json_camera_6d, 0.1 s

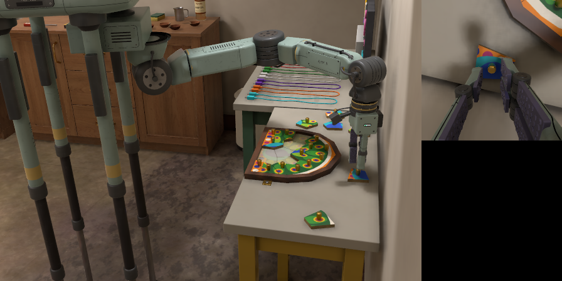R 398 51 1326, 5 90 44, 1 -44 90, 24. Base. Camera 707, -5 -90 -44
{"arm": {"position": [0.398, 0.051, 1.326], "rotation": [-0.998, 0.044, 0.034, 0.011, -0.439, 0.898], "gripper": 0.024}, "base": [0.000, 0.000, 0.000]}

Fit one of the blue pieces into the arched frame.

{"arm": {"position": [0.398, 0.064, 1.333], "rotation": [-0.998, 0.043, 0.034, 0.011, -0.439, 0.898], "gripper": 0.024}, "base": [0.000, 0.000, 0.000]}
